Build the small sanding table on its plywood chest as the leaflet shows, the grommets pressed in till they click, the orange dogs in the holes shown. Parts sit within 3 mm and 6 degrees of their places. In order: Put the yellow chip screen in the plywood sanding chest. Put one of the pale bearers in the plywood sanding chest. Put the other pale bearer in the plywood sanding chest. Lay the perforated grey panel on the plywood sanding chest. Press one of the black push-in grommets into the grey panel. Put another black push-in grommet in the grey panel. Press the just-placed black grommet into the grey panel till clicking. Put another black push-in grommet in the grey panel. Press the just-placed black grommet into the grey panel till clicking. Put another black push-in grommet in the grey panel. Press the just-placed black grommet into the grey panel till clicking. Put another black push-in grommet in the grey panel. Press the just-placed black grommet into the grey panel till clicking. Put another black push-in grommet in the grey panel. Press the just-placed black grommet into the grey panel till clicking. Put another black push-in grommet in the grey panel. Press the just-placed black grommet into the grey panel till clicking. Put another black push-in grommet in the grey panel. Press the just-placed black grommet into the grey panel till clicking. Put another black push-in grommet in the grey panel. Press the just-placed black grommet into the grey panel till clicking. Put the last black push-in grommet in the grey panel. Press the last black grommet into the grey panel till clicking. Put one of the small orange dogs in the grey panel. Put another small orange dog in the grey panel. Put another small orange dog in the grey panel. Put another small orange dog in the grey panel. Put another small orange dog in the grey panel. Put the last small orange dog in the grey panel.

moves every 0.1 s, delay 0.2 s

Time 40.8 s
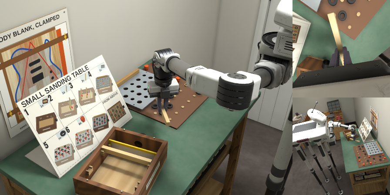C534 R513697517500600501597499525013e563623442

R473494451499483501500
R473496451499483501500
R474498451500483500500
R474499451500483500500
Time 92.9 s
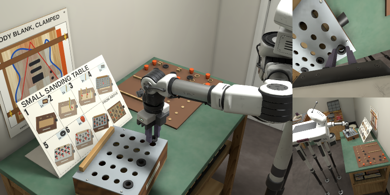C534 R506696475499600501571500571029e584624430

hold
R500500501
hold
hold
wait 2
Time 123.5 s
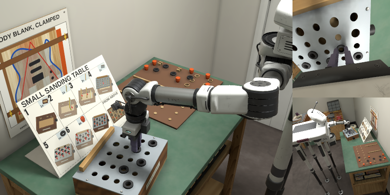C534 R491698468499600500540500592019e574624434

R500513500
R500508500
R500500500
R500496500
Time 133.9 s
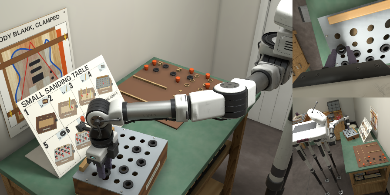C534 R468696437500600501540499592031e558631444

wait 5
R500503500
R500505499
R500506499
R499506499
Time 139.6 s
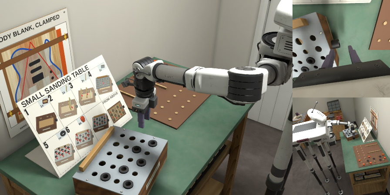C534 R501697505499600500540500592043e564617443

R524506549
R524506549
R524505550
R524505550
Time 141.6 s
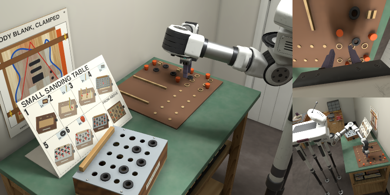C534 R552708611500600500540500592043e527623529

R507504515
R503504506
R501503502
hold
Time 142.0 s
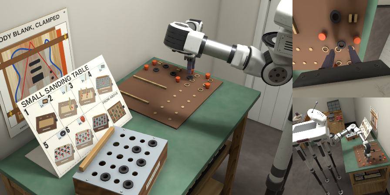C534 R556710619500600500540500592043e529626537

hold
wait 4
R499504499
R499509499
R499515499
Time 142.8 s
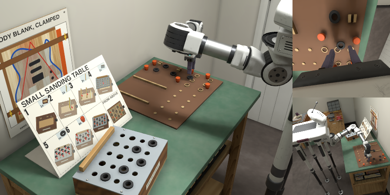C534 R556711620500600500540500592043e529626537

R499518500
R499516500
R500511500
R500506500
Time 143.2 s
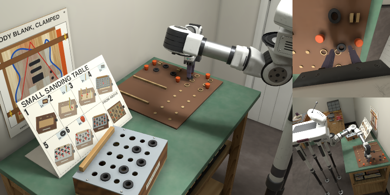C534 R556717619500600500540500592043e528629538

hold
hold
R500500500500500500460
R500500500500500500460
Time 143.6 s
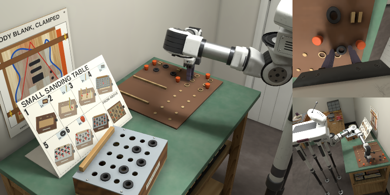C534 R556719619500600500540500592043e528630538

R500500500500500500460
hold
R500500500500500500464
hold
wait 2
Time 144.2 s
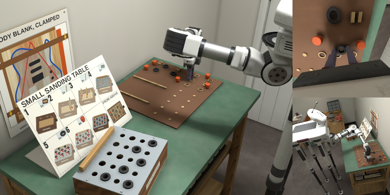C534 R556719619500600500540500592031e528630538

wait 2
R499493500
R498486497
R494482487
R489482475
R481484464
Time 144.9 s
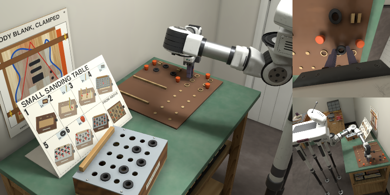C534 R554714616500600500540500592031e528627535

R477487455
R475490451
R476492450
R476493450
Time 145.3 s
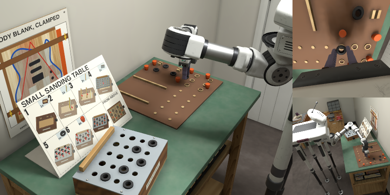C534 R546709599500600501540499592031e527621515

R475494450
R475494450
R475493450
R475493450
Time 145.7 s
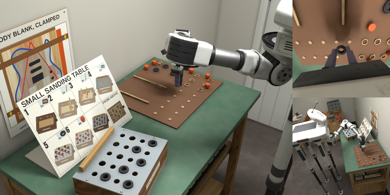C534 R535706578500600501540499592031e530618492

R475494450e520497453
R475494450e522498456
R476494450e524497459
R476494450e525498462
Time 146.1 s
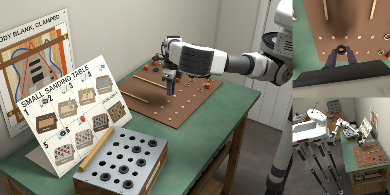C534 R525703556501600501540499592031e539616471

R475494450e525499466
R475494450e525500469
R475493450e525500472
R476493450e524501476
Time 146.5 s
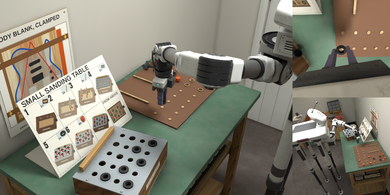C534 R514700535500600501540499592031e550615455

R476493450e523500479
R475493450e520502482
R475494451e517503485
R476494451e515504487
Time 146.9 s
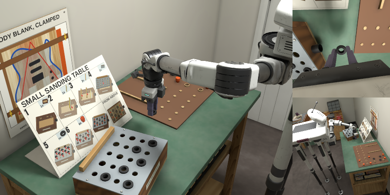C534 R504697513500600501540499592031e560616446

R476495450e513504489
R475495450e510505491
R475496450e507506493
R476496450e504507495
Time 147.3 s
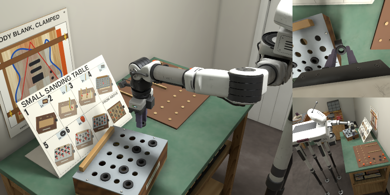C534 R492694489500600501540499592031e566618441

R476497451
R476499452
R477500455
R483503465
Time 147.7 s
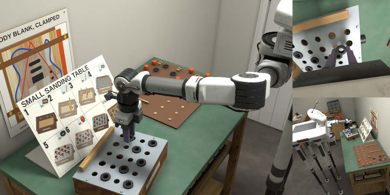C534 R482694468500600501540499592031e567622439

R489506477
R494507489
R498506497
R500504500
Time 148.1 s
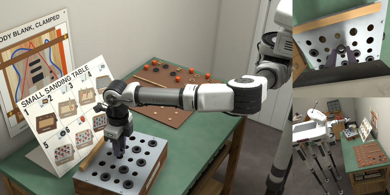C534 R477696459500600501540499592031e565625439

hold
R500500500
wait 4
R500502501
R500504501
R500505501
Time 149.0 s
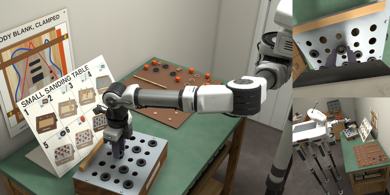C534 R477697459500600501540500592031e565625439

R500505501
R500505500
R500505500
hold
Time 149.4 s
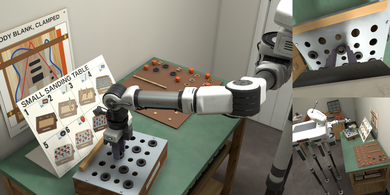C534 R478699460500600500540500592031e565626439

hold
hold
R500501500500500500510
R500501500500500500506
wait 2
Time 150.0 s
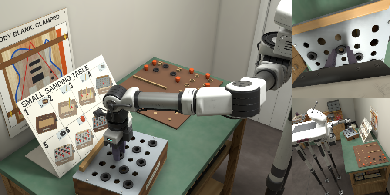C534 R478699460500600500540500592031e565626439

hold
hold
R500497500
R500494500
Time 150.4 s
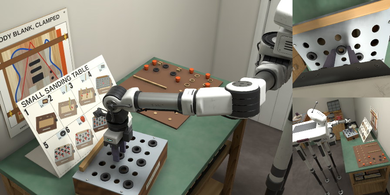C534 R478700460500600500540500592037e565627439

R500494500500500500482
R500497500
hold
hold
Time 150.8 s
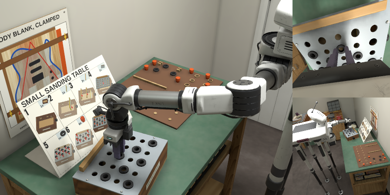C534 R478698460500600501540500592019e565626439

R500502500
R500506500
R500510500
R500512500
R500514500
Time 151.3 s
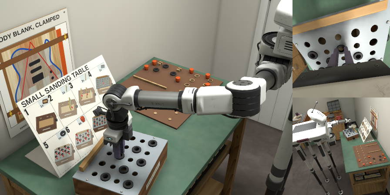C534 R477698460500600500540500592019e565626439

hold
R500509500
R500501500
R500497500
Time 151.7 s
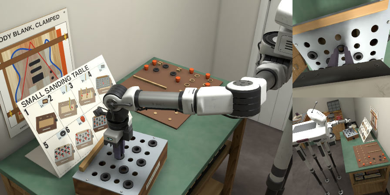C534 R477699460499600500540500592019e565626439

R500496500
hold
hold
hold
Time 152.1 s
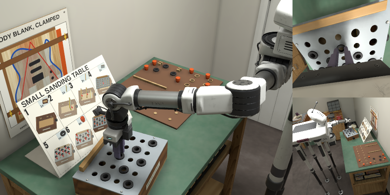C534 R478698460500600501540500592019e565626439

R500495501
R502490504500500500524
R505491514500499500500
R509496526500498500500
R513500539500497500500
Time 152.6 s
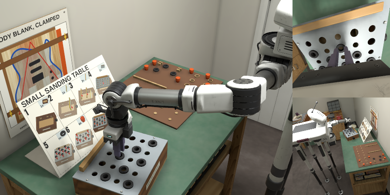C534 R478695461500600500540500592019e565624440

R516502548500496500500
R517503552500496500500
R518503552500496500500
R518503552500496500500
